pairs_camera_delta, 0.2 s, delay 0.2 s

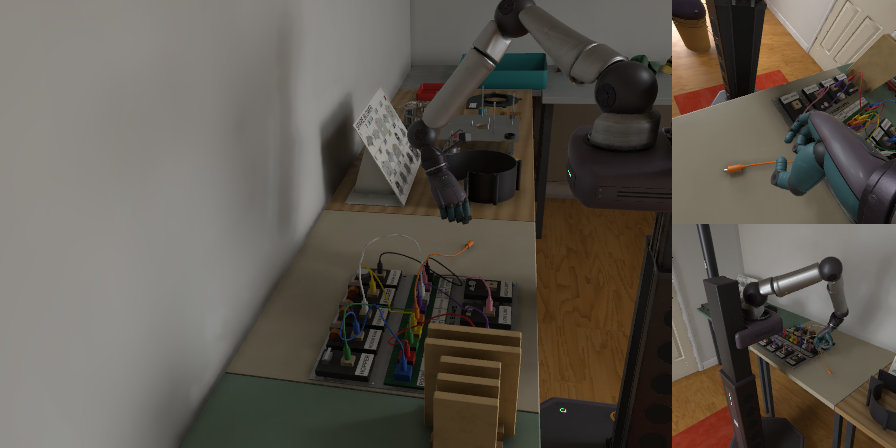R 316 -14 1652, 23 74 64, 34 55 -76, 13, tips 17 28 106, 17 67 107, 6 44 74, -10 40 66, -22 39 60. Base. Camera 885, -6 -89 -46

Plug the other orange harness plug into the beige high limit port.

position x=+30 y=+51 z=+71 rotation rx=-5.6 ry=-22.0 rz=-22.7 grip=+1 thumb thumb_x=+0 thumb_y=+0 thumb_z=+0 index index_x=+0 index_y=+0 index_z=+0 middle middle_x=+0 middle_y=+0 middle_z=+0 ring ring_x=+0 ring_y=+0 ring_z=+0 little little_x=+0 little_y=+0 little_z=+0 | base forward=+0 left=+0 turn_left=+0.0
